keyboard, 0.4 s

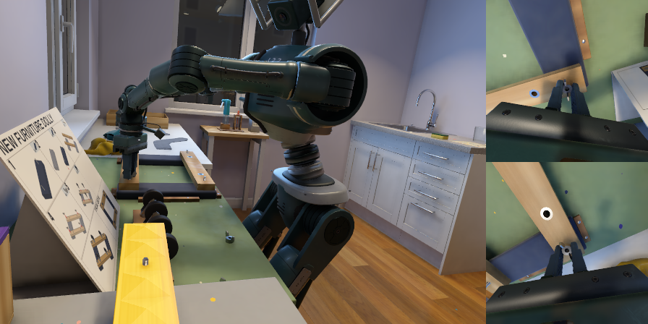R -428 295 1332, -1 100 0, -100 -1 -4, 17. L -309 302 961, -1 100 0, -23 -1 -97, 17. Base. Camera 370, 3 23 97, 99 -11 0

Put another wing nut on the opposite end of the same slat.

R> r6 w1 x5 L> x5
